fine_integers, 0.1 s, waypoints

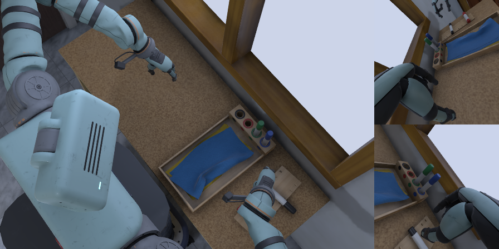R 418 -216 141, 9 6 -99, 93 35 11, 22, tips 12 15 104, 13 64 105, 5 36 62. L 396 204 173, 0 0 -100, -55 84 0, 37, tips 12 -6 105, 13 -73 106, 5 -36 62. Base. Camera 95 -282 1352, 21 26 -94, 78 -63 0
41784,-21650,14097,17538,25497,1599,2196,1249,1550,10447,1275,6364,10508,529,3647,6232,39628,20428,17277,9000,-30073,16,3652,1234,-562,10468,1288,-7310,10580,508,-3637,6245,0,0,0

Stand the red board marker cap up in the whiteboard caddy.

39280,-26769,12285,19453,26116,3504,2134,1262,1573,10449,1273,6193,10503,529,3648,6243,39625,20479,17237,8916,-30172,121,3559,1251,-561,10464,1292,-7330,10580,558,-3650,6257,-3,-99,-1
